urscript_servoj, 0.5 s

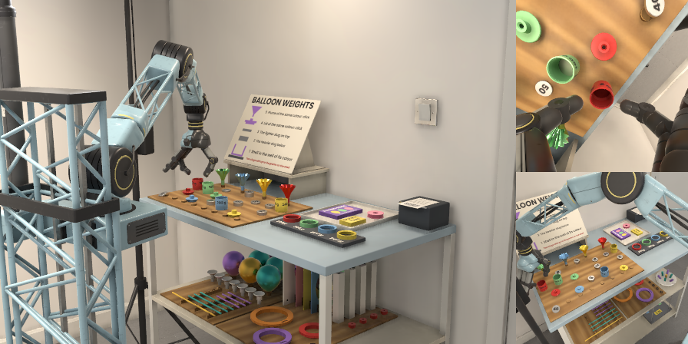R joints -14 52 19 68 -16 63 -71, 825 345 75, -1 0 -100, -26 97 0, 55, tips 0 -41 167, 30 124 157, 0 38 165, -30 124 157. Torso joints 452. Camera -1036 -1296 584, 79 57 -20, 58 -81 -1
servoj([-0.2496, 0.9100, 0.3257, 1.1791, -0.2849, 1.1025, -1.2424])
rq_move(162)
set_thumb([0.000, -0.041, 0.167])
set_index([0.030, 0.124, 0.157])
set_middle([0.000, 0.038, 0.165])
set_ring([-0.030, 0.124, 0.157])
set_torso([0.452])

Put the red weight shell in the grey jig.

servoj([-0.2537, 0.9140, 0.3258, 1.1786, -0.2855, 1.0914, -1.2384])
set_thumb([0.000, -0.040, 0.163])
set_index([0.030, 0.125, 0.157])
set_ring([-0.030, 0.125, 0.157])
